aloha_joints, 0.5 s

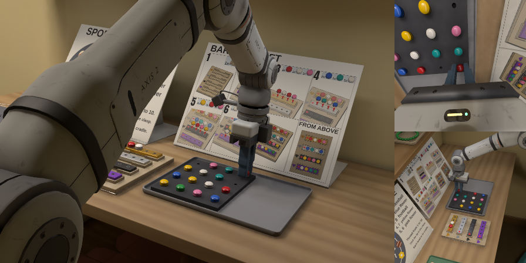R joints -29 55 65 0 60 94, 661 333 29, -1 0 -100, 91 42 -1, 17. Torso joints 443. Camera -9 -343 419, 58 75 -31, 80 -59 8
[-0.504, 0.966, 1.143, 0.005, 1.039, 1.644, 0.15, 0.443]

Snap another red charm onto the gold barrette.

[-0.595, 0.908, 1.139, 0.006, 1.100, 1.734, 0.00, 0.443]
